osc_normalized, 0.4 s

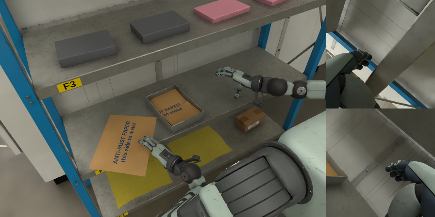R 564 -139 663, 58 33 -74, 68 30 66, 81, tips 12 -24 95, 18 102 96, 3 103 97, -10 104 94. L 507 231 520, 63 25 -74, -69 -26 -67, 81, tips 13 32 89, 18 -110 90, 3 -109 93, -11 -111 88. Camera -69 429 1336, 66 -29 -69, -46 -89 -6

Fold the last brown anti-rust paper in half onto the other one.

[-0.002, 0.001, 0.002, 0.000, 0.000, 0.000, -1.00, 0.000, 0.000, 0.000, 0.000, 0.000, 0.000, 0.000, 0.000, 0.000, 0.000, 0.000, 0.000, -0.286, 0.253, 0.095, 0.096, -0.351, -0.198, -1.00, 0.001, -0.073, 0.058, -0.001, 0.085, 0.066, 0.002, 0.075, 0.058, 0.000, 0.083, 0.065]
